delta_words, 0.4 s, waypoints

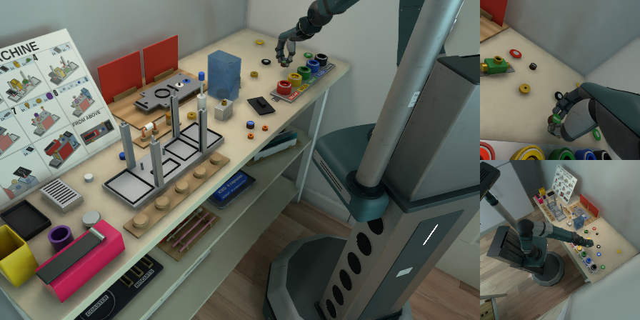R 197 568 1177, 0 100 1, -48 -1 88, 17, tips 16 30 124, 24 63 125, 7 62 125. Base. Camera 1471, 4 66 75, 100 -7 0

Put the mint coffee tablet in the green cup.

R right 67 up 10 near 3 cw 7 close 15t500508498i500497499m500495498 B500500500
